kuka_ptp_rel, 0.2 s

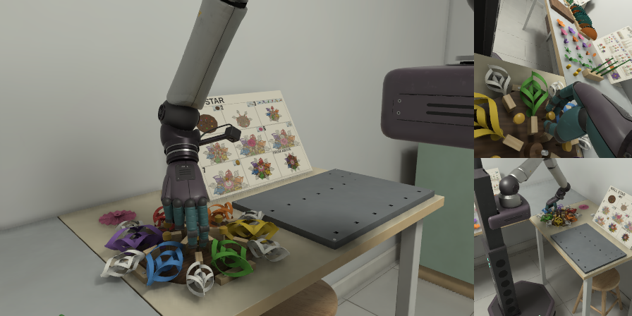R joints -25 72 -6 76 -141 -64 25, 440 234 40, 0 0 -100, -86 50 0, 16, tips 15 31 124, 24 62 125, 5 62 125, -10 43 56, -22 42 51. Torso joints 836. Base. Camera -92 581 339, 74 -62 -24, -65 -76 -3

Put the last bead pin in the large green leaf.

PTP_REL {A1 -0.18, A2 -1.96, A3 -0.31, A4 1.16, A5 -0.14, A6 -0.78, A7 0.34}
GRIP(24.8)
SET_thumb({thumb_x 0.0, thumb_y -1.1, thumb_z 0.0})
SET_index({index_x -0.1, index_y 1.5, index_z 0.0})
SET_middle({middle_x 0.5, middle_y 1.2, middle_z 0.1})
SET_ring({ring_x 0.1, ring_y -0.9, ring_z 3.5})
SET_little({little_x 0.3, little_y -0.8, little_z 3.3})
